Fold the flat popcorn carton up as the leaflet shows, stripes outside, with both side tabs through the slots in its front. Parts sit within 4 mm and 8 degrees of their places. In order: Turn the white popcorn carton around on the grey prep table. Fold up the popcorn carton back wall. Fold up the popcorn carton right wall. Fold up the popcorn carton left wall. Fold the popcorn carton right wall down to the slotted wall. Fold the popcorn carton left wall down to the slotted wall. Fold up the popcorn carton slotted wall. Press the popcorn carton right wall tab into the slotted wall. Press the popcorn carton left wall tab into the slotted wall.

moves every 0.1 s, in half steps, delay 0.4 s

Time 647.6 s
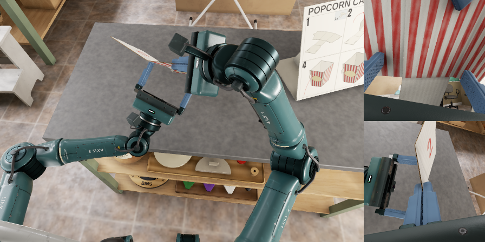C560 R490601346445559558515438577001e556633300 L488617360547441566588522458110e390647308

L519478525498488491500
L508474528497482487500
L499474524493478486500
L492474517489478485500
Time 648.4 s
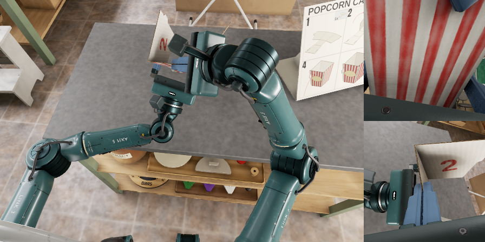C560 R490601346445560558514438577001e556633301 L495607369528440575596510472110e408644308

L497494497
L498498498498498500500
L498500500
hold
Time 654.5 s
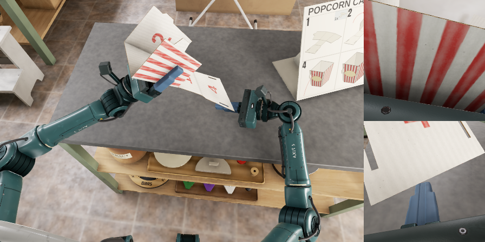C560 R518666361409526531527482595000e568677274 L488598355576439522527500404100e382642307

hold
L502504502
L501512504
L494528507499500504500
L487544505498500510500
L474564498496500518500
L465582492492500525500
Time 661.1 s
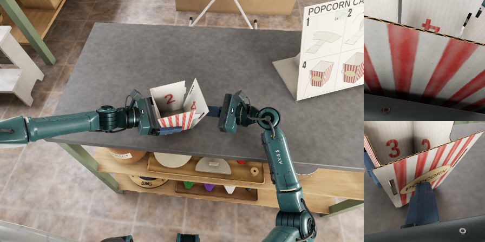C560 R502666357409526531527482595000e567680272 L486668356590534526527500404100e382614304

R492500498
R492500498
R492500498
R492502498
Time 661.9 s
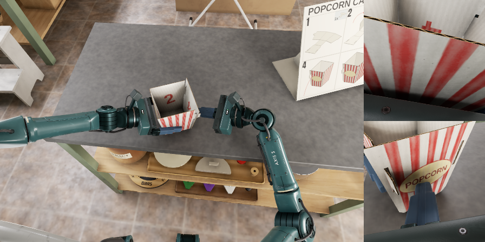C560 R499665356409526531527482595000e566680272 L486668356590534526528500404100e382614304

R488500497
R500500500 L500500500500500500500
hold
hold
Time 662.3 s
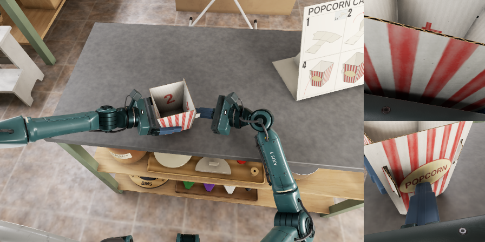C560 R498665355409526532528482594000e566681272 L485668356590534526527500404100e382614304

R500500500
hold
hold
L502500500500500500510
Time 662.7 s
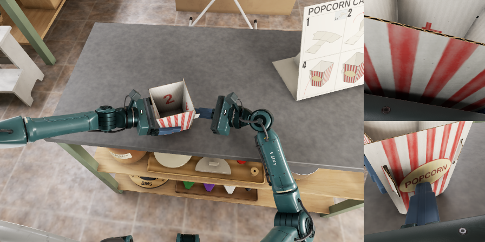C560 R498666355409526531527482595000e566681272 L485668356590534525527500404100e382614304

hold
hold
hold
R502500500 L496500499
R509498498 L488500497
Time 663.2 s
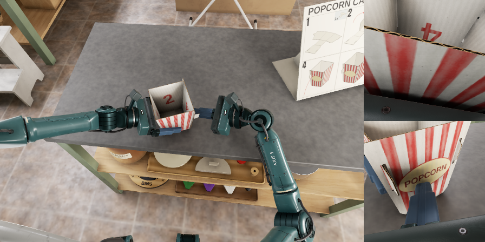C560 R498666355409526531527482595000e566681272 L485668356591534525527500404110e382614304

R520494494 L477498495
R533488489 L461498489
R545482483500500500506 L446496484
R549474482 L438496482
R549466484500500500517 L438490482
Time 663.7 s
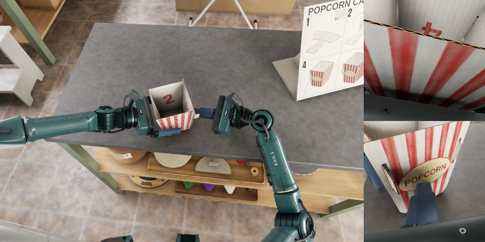C560 R500665355409526531527482595000e567680271 L483668355590534526527500404110e380614303

R546460486 L437482482
R544454485500500500525 L435470481
R538450486 L438464482
R534452487500500500532 L448464484
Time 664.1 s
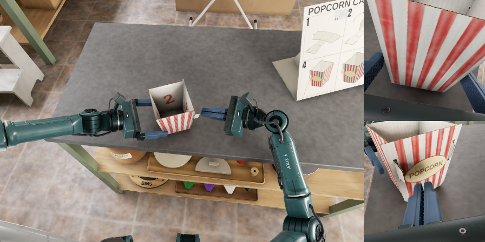C560 R509660352409526532528482594011e572677267 L471667352590534526527500404110e370611299

R525462491 L465476490
R515476495 L482488496
R508488500
hold
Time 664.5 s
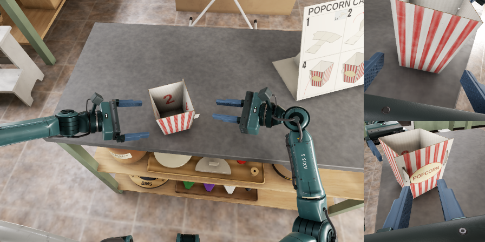C560 R517650349409526532528482594045e576672266 L459660348591534526527500404110e362603291

hold
hold
L500500500
hold
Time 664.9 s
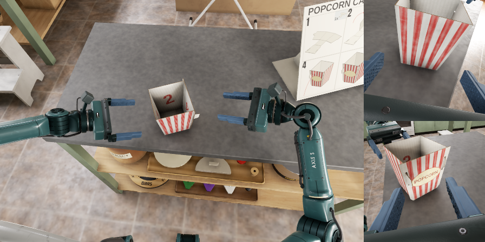C560 R520647348409526532528482594060e577670266 L457658348591534525527500404110e361601289

L498500502
hold
hold
hold
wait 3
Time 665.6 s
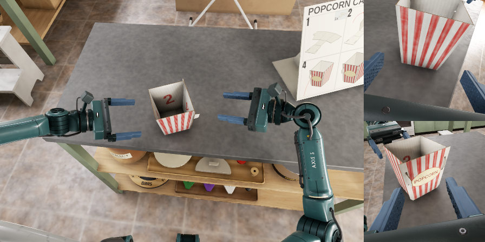C560 R520647348409526532528482594060e577670266 L456658348591534525527500404110e361601289

hold
hold
hold
hold
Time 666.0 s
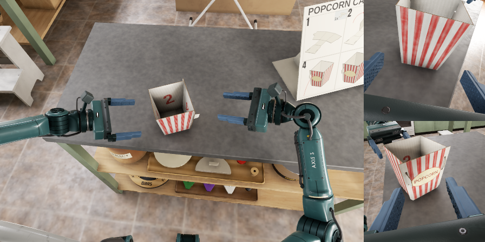C560 R520647348409526532528482594060e577670266 L456658348591534525527500404110e361601289

hold
hold
hold
hold
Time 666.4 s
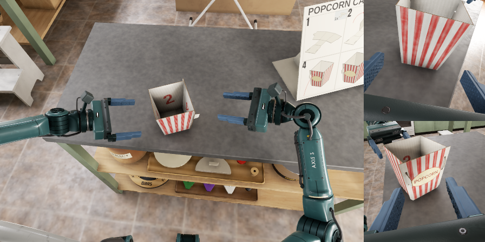C560 R520647348409526532528482594060e577670266 L456658348591534525527500404110e361601289

done
